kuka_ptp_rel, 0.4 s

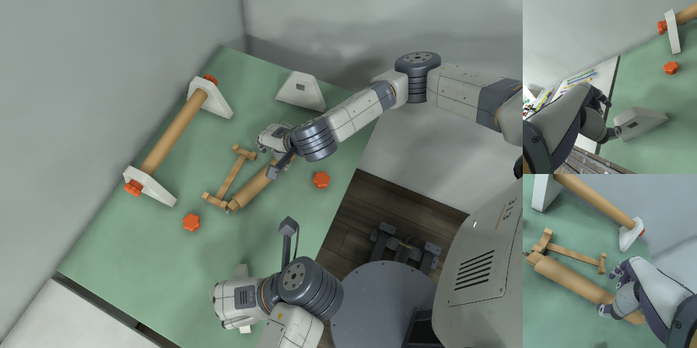R joints 51 33 -66 112 23 -97 80, 538 -122 868, 0 0 -100, 96 -29 0, 38, tips 15 10 124, 15 83 125, 6 44 74, -10 40 66, -22 39 59. L joints 81 52 -93 139 39 -109 115, 439 217 948, 10 7 -99, -84 -53 -13, 28, tips 15 -17 124, 15 -76 125, 6 -43 74, -10 -40 66, -22 -39 60. Torso joints 683. Base. Camera 330 239 1653, 25 -35 -90, -88 -48 -5

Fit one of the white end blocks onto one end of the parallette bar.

R: PTP_REL {A1 -2.22, A2 -0.27, A3 -1.22, A4 -1.75, A5 -2.52, A6 2.68, A7 0.64}
R: GRIP(26.8)
R: SET_thumb({thumb_x 0.3, thumb_y 7.7, thumb_z 0.1})
R: SET_index({index_x 0.1, index_y -8.8, index_z 0.0})
L: PTP_REL {A1 -2.92, A2 -0.07, A3 -1.87, A4 -1.22, A5 -3.87, A6 2.01, A7 0.81}
L: GRIP(17.0)
L: SET_thumb({thumb_x 0.4, thumb_y -9.0, thumb_z 0.2})
L: SET_index({index_x 0.5, index_y 7.1, index_z 0.0})
